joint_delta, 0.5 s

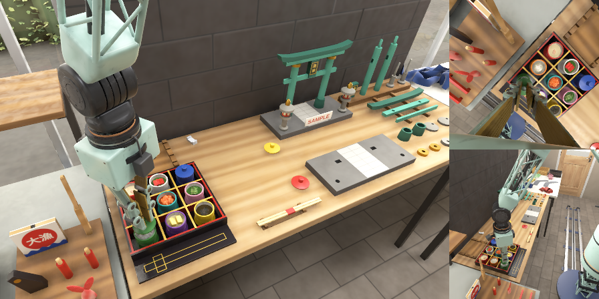R joints 66 45 107 -2 28 -10, 335 -680 904, -2 1 -100, -81 -58 1, 13. Torso joints 188. Base. Camera 349 -229 1468, -33 -68 -66, -90 43 1

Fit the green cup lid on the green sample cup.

R502503503518487482494
